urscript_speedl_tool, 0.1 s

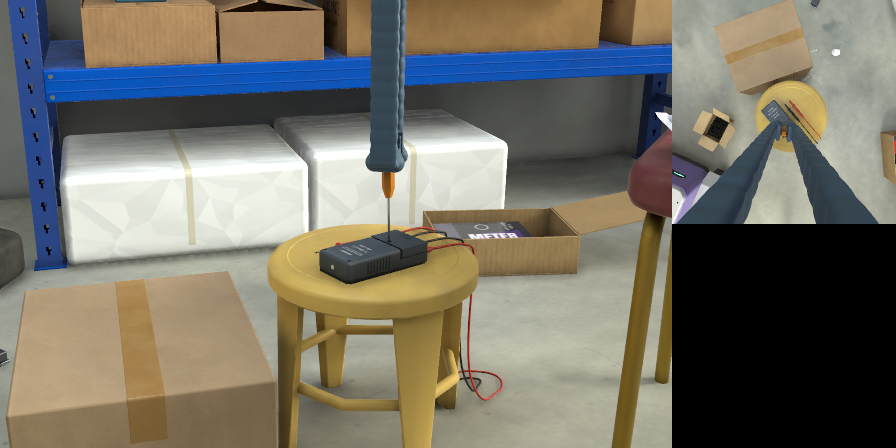R 66 274 1117, 0 100 0, 18 0 98, 13. Camera 700, 0 32 95, 100 0 0

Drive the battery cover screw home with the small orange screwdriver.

speedl(in_tool([-0.006, 0.008, 0.000, -0.01, -0.01, 1.56]), a=5)
rq_move(246)
